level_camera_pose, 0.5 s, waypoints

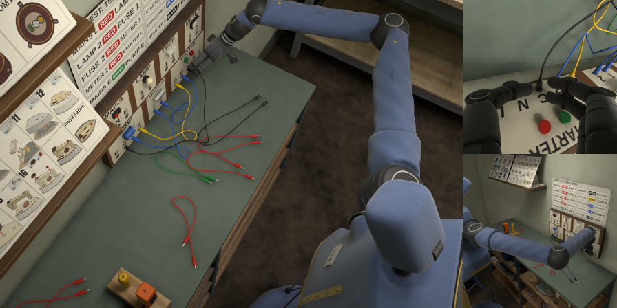R -32 1357 1119, -57 81 -10, -42 -39 -82, 22, tips 0 -23 158, 15 22 160, -15 21 160. Base. Camera 1489, 6 87 48, 100 -7 0
R492839530443581490458461418022t500500500i500500500m500500500 B500500500

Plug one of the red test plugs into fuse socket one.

R509833522449585489481476405022 B500500501
